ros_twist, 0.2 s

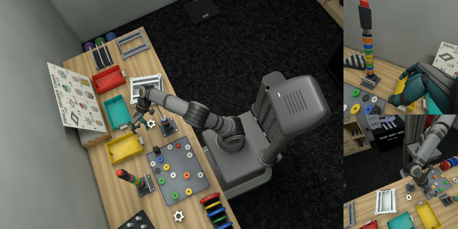R 451 -203 1021, 2 51 -86, 100 -8 -2, 30, tips 12 10 105, 13 69 105, 6 37 62. Base. Camera 290 330 2268, -1 -40 -92, -91 38 -16

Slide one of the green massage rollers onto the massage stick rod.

twist: {linear: {x: 0.041, y: 0.220, z: -0.064}, angular: {x: 0.04, y: -0.02, z: 0.13}}
gripper: {position: 0.031}
thumb: {thumb_x: 0.000, thumb_y: 0.000, thumb_z: 0.000}
index: {index_x: 0.000, index_y: 0.000, index_z: 0.000}
middle: {middle_x: 0.000, middle_y: 0.000, middle_z: 0.000}
cmd_vel: {linear: {x: 0.000, y: 0.000}, angular: {z: 0.00}}
